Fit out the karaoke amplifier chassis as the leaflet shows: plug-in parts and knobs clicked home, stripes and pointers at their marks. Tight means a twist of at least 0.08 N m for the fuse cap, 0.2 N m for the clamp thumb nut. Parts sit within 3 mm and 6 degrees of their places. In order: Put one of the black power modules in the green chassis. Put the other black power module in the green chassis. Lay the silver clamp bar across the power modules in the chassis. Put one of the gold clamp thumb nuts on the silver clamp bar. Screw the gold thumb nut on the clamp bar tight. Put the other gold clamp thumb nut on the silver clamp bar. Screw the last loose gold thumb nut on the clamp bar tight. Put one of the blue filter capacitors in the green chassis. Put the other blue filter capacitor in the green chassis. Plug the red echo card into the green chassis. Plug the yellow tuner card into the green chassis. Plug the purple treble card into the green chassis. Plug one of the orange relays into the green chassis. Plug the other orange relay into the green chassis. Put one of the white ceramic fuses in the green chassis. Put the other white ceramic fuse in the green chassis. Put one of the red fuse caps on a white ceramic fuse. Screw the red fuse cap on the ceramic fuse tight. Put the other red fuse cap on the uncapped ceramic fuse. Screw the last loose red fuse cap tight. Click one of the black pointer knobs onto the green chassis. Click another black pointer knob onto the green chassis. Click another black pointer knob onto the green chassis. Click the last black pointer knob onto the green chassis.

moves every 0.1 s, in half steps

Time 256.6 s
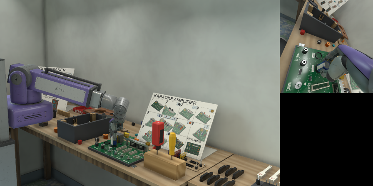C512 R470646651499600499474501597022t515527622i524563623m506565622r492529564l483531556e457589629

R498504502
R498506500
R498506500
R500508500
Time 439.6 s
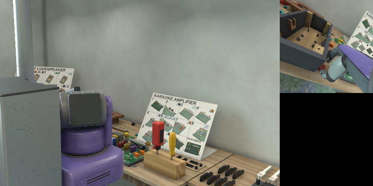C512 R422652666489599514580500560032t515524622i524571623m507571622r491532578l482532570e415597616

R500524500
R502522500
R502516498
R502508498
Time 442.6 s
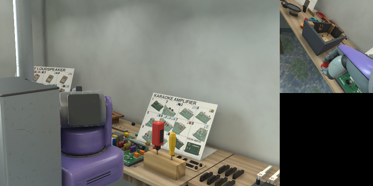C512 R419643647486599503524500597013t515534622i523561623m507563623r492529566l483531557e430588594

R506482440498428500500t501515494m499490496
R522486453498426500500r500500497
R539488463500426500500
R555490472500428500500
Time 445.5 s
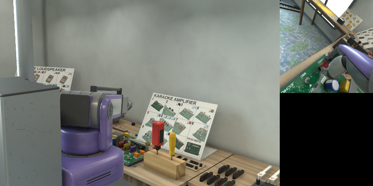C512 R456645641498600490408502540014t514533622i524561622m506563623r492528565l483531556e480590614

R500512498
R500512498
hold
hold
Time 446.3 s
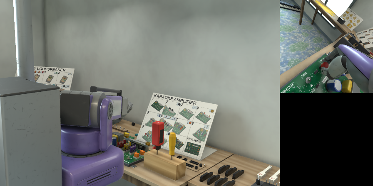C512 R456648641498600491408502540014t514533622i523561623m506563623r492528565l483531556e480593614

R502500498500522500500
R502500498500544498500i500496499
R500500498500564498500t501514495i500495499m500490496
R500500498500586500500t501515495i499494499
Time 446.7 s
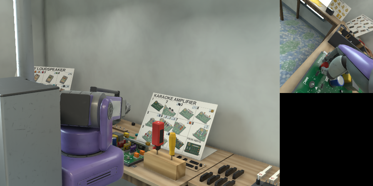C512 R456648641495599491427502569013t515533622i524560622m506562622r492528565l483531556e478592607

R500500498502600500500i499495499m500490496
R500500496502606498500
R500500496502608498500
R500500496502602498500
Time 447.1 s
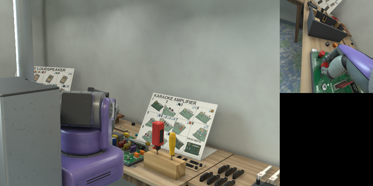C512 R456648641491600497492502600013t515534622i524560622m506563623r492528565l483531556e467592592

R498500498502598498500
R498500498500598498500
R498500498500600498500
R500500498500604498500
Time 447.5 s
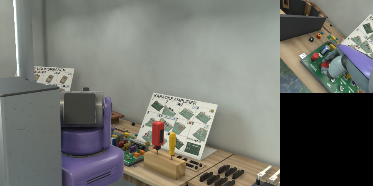C512 R456649642490599503549503587013t515534622i524560622m506563623r492528565l483531556e452591590

R500500498500606498500
R500498500500598498500
R500498500500580498500
R500498498498552498500
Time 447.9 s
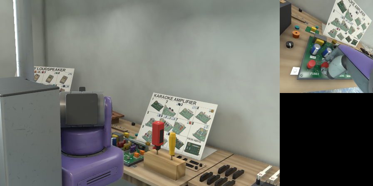C512 R456648642494599509592502539013t515534622i524560622m506563623r492528565l483531556e439592599

R500498498498524498500
hold
Rt501512495i499497499
Rt501509497i499498500m500491497
Rt501507498m500494498
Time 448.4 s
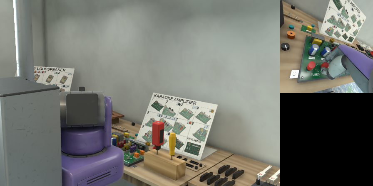C512 R456648642496600508596501529014t515533622i524561622m506563623r492528565l483531556e437592602

R500498498494500500500t500502500i500499500m500498500r500500499l500500501
R500498500490500498500t499500500i501500500m499500500r500500501l499500500
R502498500488500496500t500499500m500501500r499500500l501500500
R502498498490498496500i500501500r500500499l501500500
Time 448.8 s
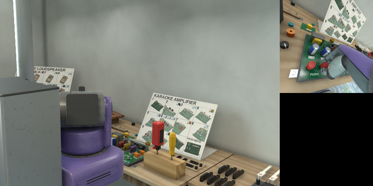C512 R456648642498600503596501529016t515532622i524561623m506564623r492528565l483531556e436592605

R502498498494494496500t500499499m500501499r500500499
R502498498496486498500t500497499i499504500m500503499
R502500498498466500500t500494499i499508500m500505500r500500503l500500502
R502500498500442500500t500495500i500506500r500501506l499500508
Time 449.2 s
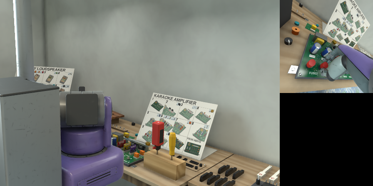C512 R456649642499600499590501544025t515527621i523567623m506568623r492528567l483531557e437592604

R500498498502414502500t500498501m500501501
R500498498502396502500l499501510
R502498498502390502500t500501500r499502505
R502498496502394500500r499502505l500502504
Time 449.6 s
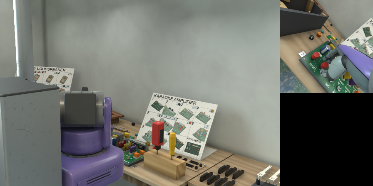C512 R456649642500600498540502591027t515527622i524569623m506568623r492530574l482531567e448591592

R502498498502398500500r500501503l501501502
R502496498502400502500r500501503l501501502
R504496500502398502500r500500502
R504496500502396504500l500501502
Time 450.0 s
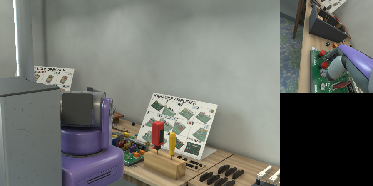C512 R456649641501600498481502598027t515527622i524569623m506568623r491531577l482532569e463591591

R502498500502390504500
R502496500502384504500
R502496500500382502500
R502498500500380502500
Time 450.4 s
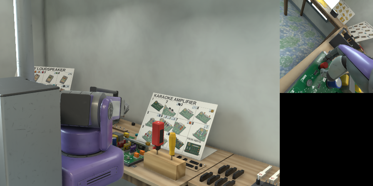C512 R456648642502600500412502547027t515527622i524569623m506568623r491531578l482533570e476592605

R502498500498380502500
R502498500498382502500
R502498500498382502500
R502498498498382502500
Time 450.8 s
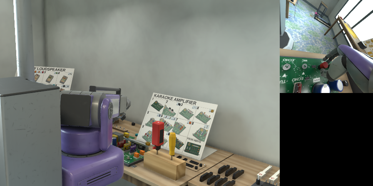C512 R456649642501600502406501467027t515527622i524569623m506568623r491531578l482533570e478593626

R502496500496390500500
R502496500496412498500
R500498500498438498500
R500498498498468500500
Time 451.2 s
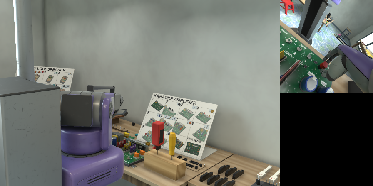C512 R456648642500600501437501423027t515527622i524569623m506568623r491531578l482533570e470593640

hold
hold
hold
Rt500503500i500498500m500496499
Rt500505500i500496500m500494499
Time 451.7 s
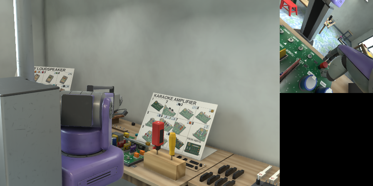C512 R456648642500600500438500422024t515528622i524568623m506566623r491531578l482533570e469593641

Ri500496500m500494500
R500498498500502500500t500504500i500495500m500495500
Rt500504500i500495500m500501500
R500500498500502500500t500499500i500495499
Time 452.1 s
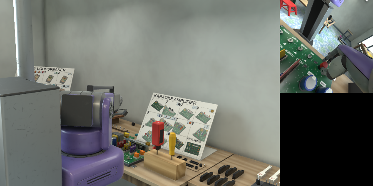C512 R456648642500600500437500422017t515531622i524563623m506563623r491531578l482533570e469593641

R502500498500506500500t500501500i499500500m500498500
R502498498500514500500t501507498i499498500m500494499r500500499l501500500
R500498498502536500500t501513496i499495499m500492498r500499496l501499497
R500498498502560500500t501510497l502499496
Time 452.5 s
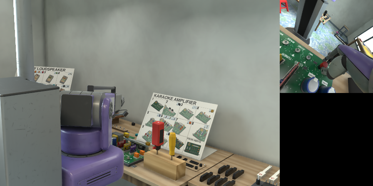C512 R456649642501600500425501434014t515533622i524562623m507562623r491531576l482532568e471593639

R500498496500588500500t501511496i499494499r500499496
R500498498500606500500t501513496m499493497r500499496l502500496
R500498498502616500500t502515495i498494499m499492497r500499496l501499496
R500498498502618500500t502516494i499493498m499492496r500499496l501499496
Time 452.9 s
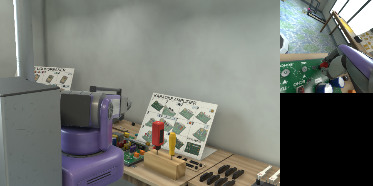C512 R456649642501600499400501491013t515533622i524561623m506561623r492530573l483531563e479593624

R500498498502618500500r500499496l500499496
R500498498502618500500m500493497r500499496l500500496
R500498498502618500500r500499496
R500498498504616500500r500499496l500500498
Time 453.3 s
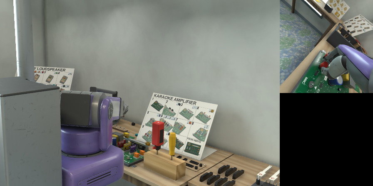C512 R456649642500600498425502566013t515533622i524561622m506560622r492528568l483531559e476592603

R498498498504612498500
R498498498502604498500t503516494r500500497l501500499
R498498498502598498500
R498498498502596498500
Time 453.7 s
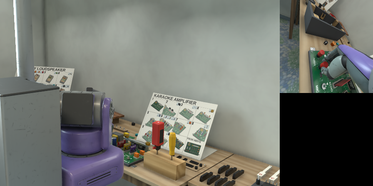C512 R456649642499600498498502600013t515533622i524561622m506561623r492528566l484531557e462592591

R498498500502596498500
R500498500500602498500
R500498500500610498500i498493498r500501498
R500498500500614496500
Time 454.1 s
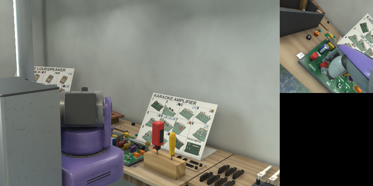C512 R456649642498600499564502577013t515533622i524561622m506561623r492528565l484531557e447592593

R500496502500618496500
R500498502500618496500
R500498500498618498500
R502496500498618498500
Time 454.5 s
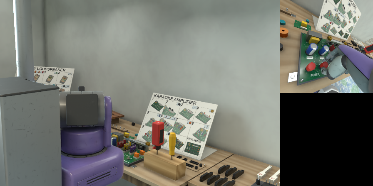C512 R456649642499600501600501506013t515533622i524561622m506561623r492529565l484531556e435593609

R502496500498616498500
R502496500498596498500
R502496500498572500500
R502496500498540500500
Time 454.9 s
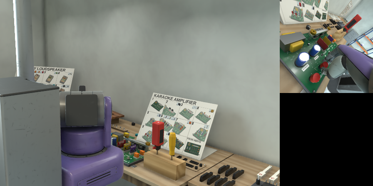C512 R456649642500600501585501448013t515533622i524561622m506561623r492529565l484531556e435593627

hold
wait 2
Rt502508497i499496499m500496498
Rt500501500i500501500m500501500r500499500
R500496498500496500500t500499500r501500500
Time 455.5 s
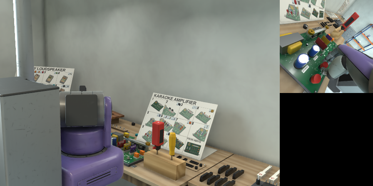C512 R456649642500600501584500445014t514532622i524561622m506561623r492529565l484531556e435593629

R500496498500488500500i500501500m500501500r500500499
R500498498500466500500t500499500i500501500m500501500r500500499
R502498500500444500500i500501500m500501500
R500498498500416502500t500495500i500505500m500505500r499500500l500500501
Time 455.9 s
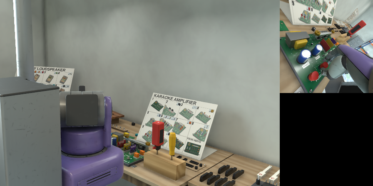C512 R456649642500600500595500470019t514530622i524563622m506564623r493528565l484531557e434593624

R500498498500394502500i500505500m500507499r499501505l499500506
R500498496502382500500t501496500m500505500r499501506l500499507
R500498496502382500500t501499500m500502500r500500506l499501509
R500498498502380500500r499502507l500501505
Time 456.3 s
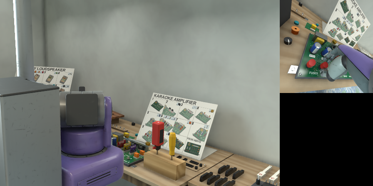C512 R456649642499600498588502548028t515526622i524568622m506569623r492529573l483530564e437592604

R500498498502380500500l500501503
R500498496504386500500r499502504l500501502
R500498496502394502500r500501502l500501505
R502498498502400502500
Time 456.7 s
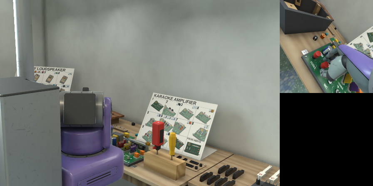C512 R456649642501600498529502596027t515526622i524568622m506569623r491531578l482532569e451592591

R504498500502404502500l500501502
R504498498502402502500l500501502
R502496498502398504500
R500496500502394504500l500500501
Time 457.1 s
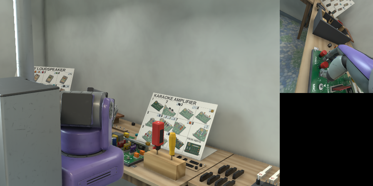C512 R456649641502600499461502592027t515526622i524568622m506569623r491532579l482532570e465592592

R500496502500386504500
R500498500500382504500
R502498500500380504500
R502498498498380504500
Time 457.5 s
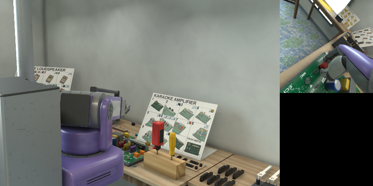C512 R456649642502600501407501536027t515526622i524568622m506569623r491532579l482532570e478592608

R502498500498380502500
R500498500498380502500
R500498500498380500500
R500496498496384500500
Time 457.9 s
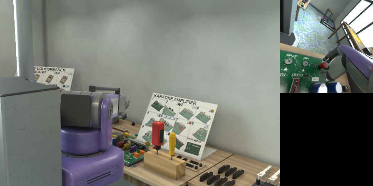C512 R456649642501600502411502455027t515526622i524568622m506569623r491532579l482532570e477593630

R500496498496404500500
R500496500496428500500
R500498498498460500500
R500498498498484500500
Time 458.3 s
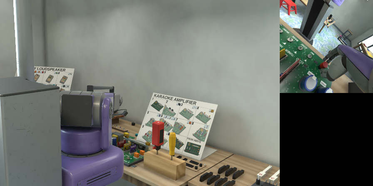C512 R456649642500600501438501422027t515526622i524568622m506569623r491532579l482532570e469593640

hold
hold
Rt500502500i500501500m500499500
Rt500505500i500498500m500495500
R500498498500502500500t500505500
